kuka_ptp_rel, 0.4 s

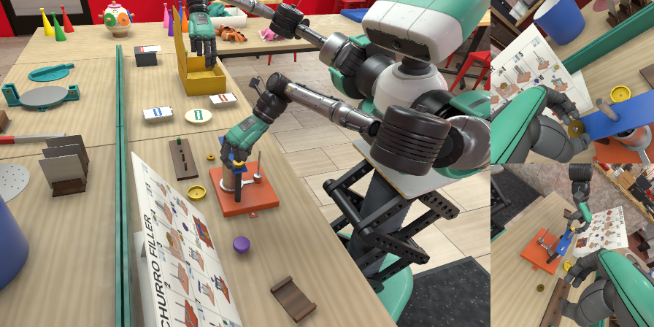R joints 129 59 -99 63 133 -103 -73, 532 -361 318, -1 0 -100, 4 100 0, 25, tips 15 27 124, 24 67 126, 6 68 125, -10 40 66, -21 39 60. L joints 121 18 -103 103 70 -83 98, 533 -27 171, 0 -1 -100, -98 -19 0, 25, tips 25 -26 124, 23 -67 125, 5 -66 125, -10 -43 56, -22 -42 51. Torso joints 205. Base. Camera 735 607 690, -26 -74 -62, -95 30 4

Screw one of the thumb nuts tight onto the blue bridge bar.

R: PTP_REL {A1 0.12, A2 0.01, A3 0.03, A4 0.11, A5 -0.01, A6 -0.01, A7 0.14}
R: GRIP(25.8)
L: PTP_REL {A1 -0.87, A2 -4.90, A3 0.82, A4 -5.31, A5 2.90, A6 -8.78, A7 11.38}
L: GRIP(23.3)
L: SET_thumb({thumb_x -5.1, thumb_y 0.3, thumb_z 0.5})
L: SET_index({index_x 0.1, index_y 6.0, index_z 0.9})
L: SET_ring({ring_x 0.1, ring_y 1.6, ring_z 5.0})
L: SET_little({little_x 0.3, little_y 1.5, little_z 4.6})
